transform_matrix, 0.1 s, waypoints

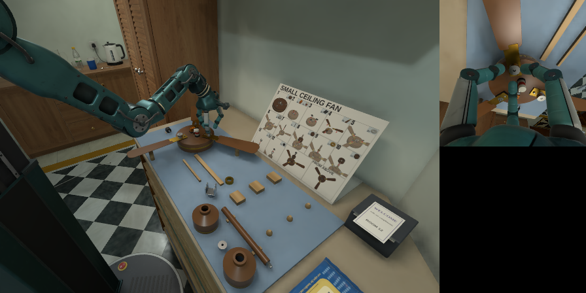R 430 402 116, 0 0 -100, -94 -34 0, 33, tips 0 -25 152, 21 12 153, -21 12 152. Base. Camera 441 -378 566, 3 81 -58, 100 -6 -2
matrix: 0.341 -0.940 0.004 0.430 -0.940 -0.341 0.000 0.402 0.001 -0.003 -1.000 0.116; gripper: 0.033; thumb: 0.000 -0.025 0.152; index: 0.021 0.012 0.153; middle: -0.021 0.012 0.152
base: 0.000 0.000 0.000

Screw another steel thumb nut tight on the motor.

matrix: 0.355 -0.935 0.002 0.424 -0.935 -0.355 0.001 0.402 0.000 -0.002 -1.000 0.116; gripper: 0.034; thumb: 0.000 -0.026 0.153; index: 0.022 0.013 0.153; middle: -0.023 0.013 0.153
